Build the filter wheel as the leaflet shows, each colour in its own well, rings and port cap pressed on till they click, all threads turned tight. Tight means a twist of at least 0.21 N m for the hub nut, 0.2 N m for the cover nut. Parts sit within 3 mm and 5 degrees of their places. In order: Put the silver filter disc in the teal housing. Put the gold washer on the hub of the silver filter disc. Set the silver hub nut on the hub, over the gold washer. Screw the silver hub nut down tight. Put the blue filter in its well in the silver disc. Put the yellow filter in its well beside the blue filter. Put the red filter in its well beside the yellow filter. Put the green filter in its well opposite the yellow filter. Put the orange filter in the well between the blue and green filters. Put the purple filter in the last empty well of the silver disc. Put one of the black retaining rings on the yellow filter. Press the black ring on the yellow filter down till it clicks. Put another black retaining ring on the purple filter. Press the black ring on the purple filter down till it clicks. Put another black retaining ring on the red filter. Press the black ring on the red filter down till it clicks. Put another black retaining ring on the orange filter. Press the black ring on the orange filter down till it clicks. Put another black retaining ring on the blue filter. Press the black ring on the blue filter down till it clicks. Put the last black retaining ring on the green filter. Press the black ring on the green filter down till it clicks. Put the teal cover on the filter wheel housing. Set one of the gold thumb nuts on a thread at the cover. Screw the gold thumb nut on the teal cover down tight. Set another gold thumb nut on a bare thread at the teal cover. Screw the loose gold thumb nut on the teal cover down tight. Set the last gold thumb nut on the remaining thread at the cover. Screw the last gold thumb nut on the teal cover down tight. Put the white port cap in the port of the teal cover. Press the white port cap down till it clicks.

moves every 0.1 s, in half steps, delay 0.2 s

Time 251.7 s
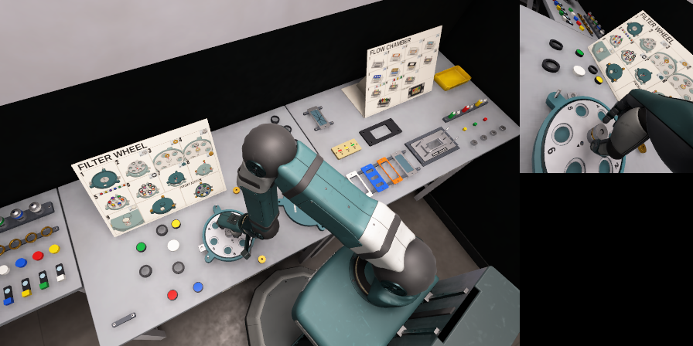C561 R493758335500600501414500552025t515519624i515575626m506544575e512619328

R468490435505470496500
R464494430507466495500t500499500
R463498428508464497500
R465502428508464499500
R466506429510464498500
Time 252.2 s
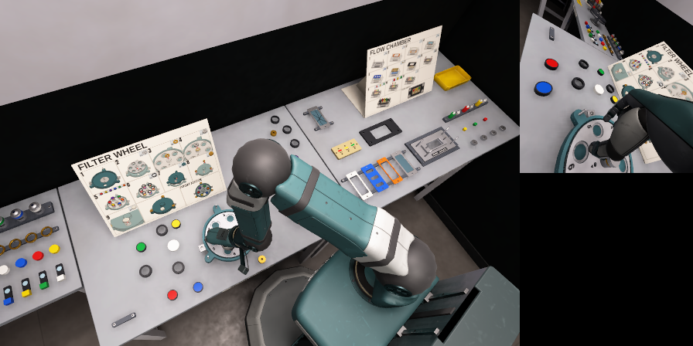C561 R485756320502600507404500527028t515517624i515576626m506544575e507616314

R463508428510464498500
R464512424508466499500
R465516426506468500500
R467520433507472502500
R475524443505478502500
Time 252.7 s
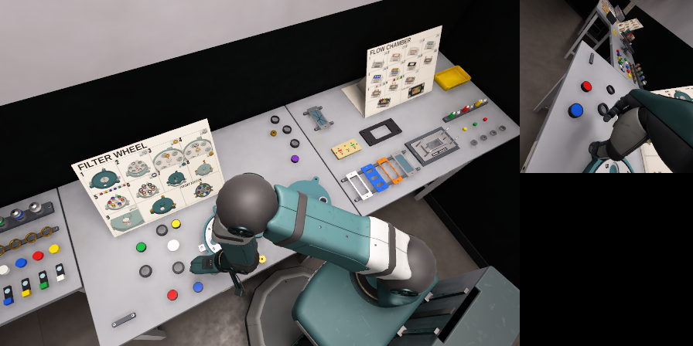C561 R474760299499599517400500492028t515517624i515576626m506544575e501618299

R484524461503486501500
R492520477500494500500
R496512489500498500500
hold
hold
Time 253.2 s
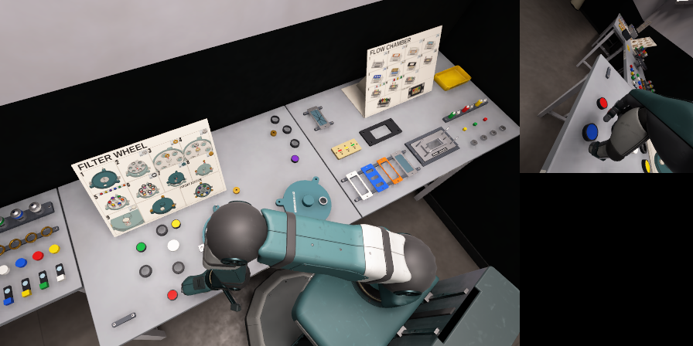C561 R471765292497598519402500482028t515517624i515576626m506544575e498624292

R497508499
R498516501500500500500
R498522501
R500524500t500505500i500494500
R500520500
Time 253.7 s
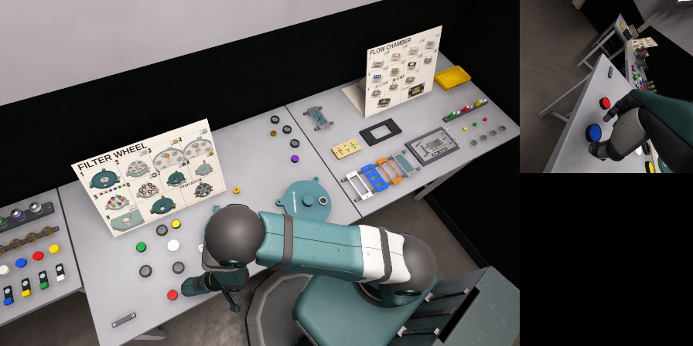C561 R471768292497598519402500482028t515517624i515576626m506544575e498627292

R500514500t500505500i500493500
R500506500t500504500i500493500
R500502500t500504500i500493500
Rt500504500i500493499
Rt500501500i500496499
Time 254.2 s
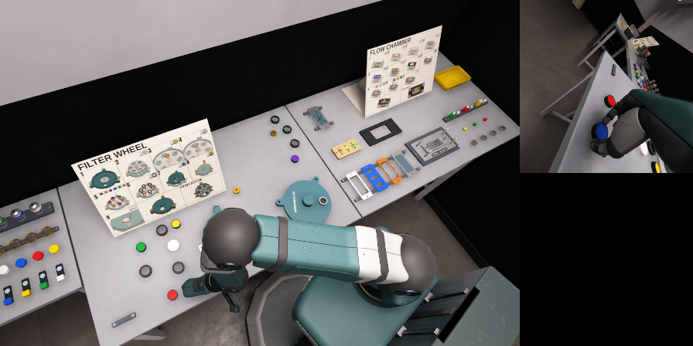C561 R470771292497598519402500482018t515523625i515568626m506543575e497631292

Rt500505499i501493498m500500499
Rt501509498i502490497m500500497
R501500502t501511497i502488497
R503488503m500500497
R507474508500502500500t500511497m500500497
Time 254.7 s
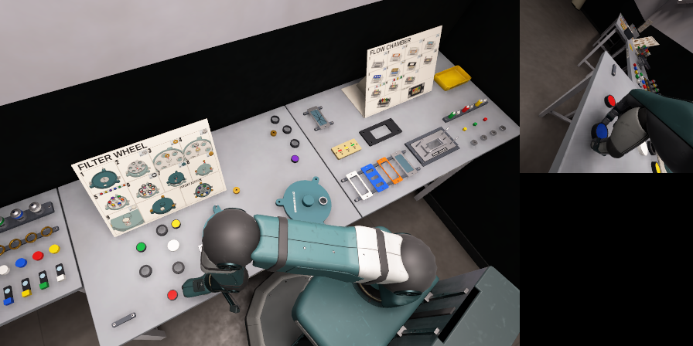C561 R471771292497598519402500482016t515524624i515565625m506544572e497631292

R523470523500508500500t501508499i501492498m500500497
R540474541500512500500t500505499i500495499m500500497
R553476557500518500500m500500497
R563480569500522500500t500506499m500500497
R569484573500524500500i501494499
